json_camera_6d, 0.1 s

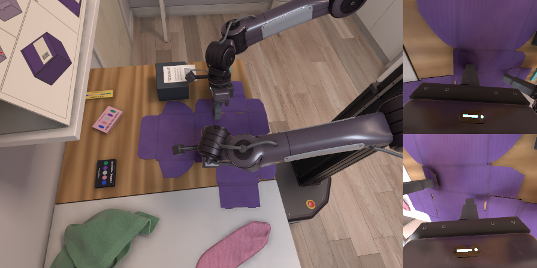R 55 -64 753, 1 75 67, -11 -66 74, 0. L 21 50 701, -5 14 99, -3 -99 13, 0. Base. Camera 668, 4 -46 -88
{"right": {"position": [0.055, -0.064, 0.753], "rotation": [-0.994, 0.078, -0.072, -0.105, -0.661, 0.743], "gripper": 0.000}, "left": {"position": [0.021, 0.050, 0.701], "rotation": [-0.999, 0.019, -0.050, -0.025, -0.991, 0.135], "gripper": 0.000}, "base": [0.000, 0.000, 0.000]}

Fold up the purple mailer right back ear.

{"right": {"position": [0.038, -0.104, 0.774], "rotation": [-0.997, 0.052, -0.061, -0.078, -0.769, 0.635], "gripper": 0.000}, "left": {"position": [0.021, 0.053, 0.709], "rotation": [-0.998, 0.018, -0.052, -0.025, -0.990, 0.137], "gripper": 0.000}, "base": [0.000, 0.000, 0.000]}
